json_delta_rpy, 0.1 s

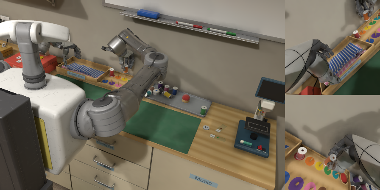R 787 43 101, 12 -2 -99, 99 -6 12, 20, tips 16 32 134, 26 68 136, 7 69 135, -11 62 131. L 672 339 118, 13 -3 -99, -96 23 -14, 77, tips 11 -4 134, 25 -97 135, 6 -98 135, -12 -98 131. Base. Camera -465 -562 851, 77 30 -56, 40 -91 7

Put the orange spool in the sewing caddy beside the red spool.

{"right": {"position": {"x": 0.8, "y": 14.8, "z": -4.7}, "rotation": {"roll": -0.1, "pitch": 0.1, "yaw": 0.3}, "grip": 0.05}}
